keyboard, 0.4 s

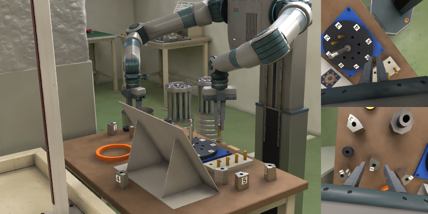R -138 645 2005, 0 100 0, 61 0 -79, 60. L 221 601 1762, 0 100 0, 100 0 2, 11. Base. Camera 725, -1 28 96, 100 3 0

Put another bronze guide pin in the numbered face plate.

L> a56 f36 w51 x4
